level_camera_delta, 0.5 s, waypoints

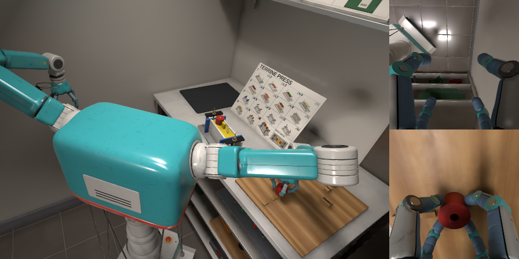R 423 789 624, 0 100 1, 93 0 -38, 45, tips 0 -28 123, 30 0 123, 0 30 123, -30 0 123. L -575 642 951, 0 100 0, -97 0 25, 89, tips 0 51 123, 51 0 123, 0 -51 123, -51 0 123. Base. Camera 831, 4 62 78, 100 -6 0

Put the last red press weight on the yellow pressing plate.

R500500500500500500479t500509497i489500497m500489497r511500497 L500500500500500500501t500500500i501500500m500500500r500500500 B500500500
